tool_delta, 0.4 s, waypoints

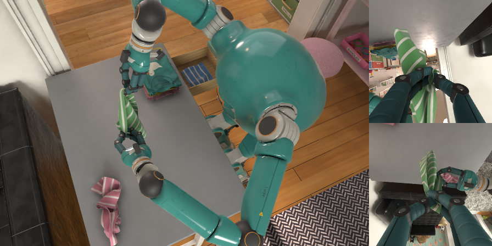R -155 679 502, -36 90 -23, 55 0 -83, 0, tips 0 3 142, 12 1 147, -12 5 148. L -180 847 440, -45 33 83, -89 -20 -40, 0, tips 0 6 146, 12 -3 147, -12 -6 148. Base. Camera 1740, 2 87 50, 100 -2 0

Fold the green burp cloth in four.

R500500500t500518489i500480489m500478488 L504504497500500464500t500473483i500520489m500523488 B500500500
